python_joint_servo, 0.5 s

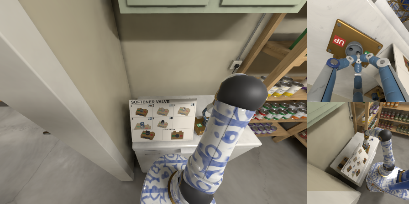R joints 22 23 -14 106 8 53 -140, 423 -237 111, -1 2 -100, -18 98 3, 9, tips 0 -10 146, 11 7 146, -11 7 146. Torso joints 526. Base. Camera 21 149 703, 70 -2 -71, -3 -100 0
arm.servo_j([0.386, 0.402, -0.245, 1.846, 0.135, 0.933, -2.445])
arm.gripper.move(0.009)
arm.move_thumb(0.000, -0.010, 0.146)
arm.move_index(0.011, 0.007, 0.146)
arm.move_middle(-0.011, 0.007, 0.146)
torso.move(0.526)
base.move(0.000, 0.000, 0.000)

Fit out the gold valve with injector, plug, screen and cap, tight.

arm.servo_j([0.364, 0.426, -0.276, 1.853, 0.160, 0.906, -2.468])
arm.gripper.move(0.000)
arm.move_thumb(0.000, -0.002, 0.142)
arm.move_index(0.002, 0.001, 0.140)
arm.move_middle(-0.001, 0.001, 0.140)
